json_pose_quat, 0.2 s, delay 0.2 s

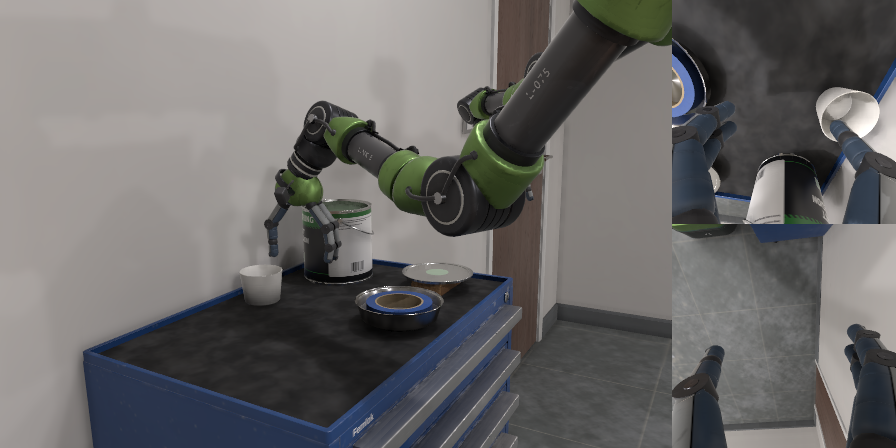R 529 -683 126, 0 0 -100, 100 0 0, 126, tips 0 -75 146, 12 74 147, -12 74 147. L 679 -12 108, -1 1 -100, 99 14 -1, 101, tips 0 59 146, 12 -59 147, -12 -59 147. Camera 29 854 382, 54 -82 -20, -84 -55 -3
{"right": {"position": [0.529, -0.683, 0.126], "rotation": [0.001, -0.707, -0.707, 0.000], "gripper": 0.126, "thumb": [0.000, -0.075, 0.146], "index": [0.012, 0.074, 0.147], "middle": [-0.012, 0.074, 0.147]}, "left": {"position": [0.679, -0.012, 0.108], "rotation": [0.008, -0.655, -0.756, 0.002], "gripper": 0.101, "thumb": [0.000, 0.059, 0.146], "index": [0.012, -0.059, 0.147], "middle": [-0.012, -0.059, 0.147]}}

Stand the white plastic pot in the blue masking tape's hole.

{"right": {"position": [0.530, -0.683, 0.125]}, "left": {"position": [0.767, -0.006, 0.108], "rotation": [0.001, -0.715, -0.700, 0.001]}}
